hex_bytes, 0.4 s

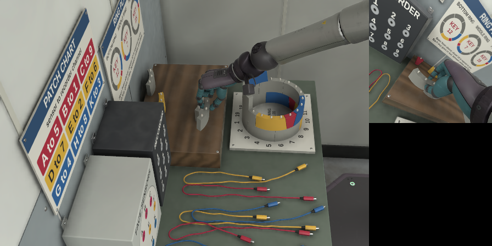R -3 944 999, -23 97 3, -96 -23 15, 4, tips 15 33 124, 16 59 125, 7 44 65, -10 41 57, -21 40 52. Base. Camera 1064, -5 71 70, 100 7 0

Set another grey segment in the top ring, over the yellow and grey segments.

75D67762775E739B81FFF80080080080080080080180E7EC7F48097FB800800800800800800
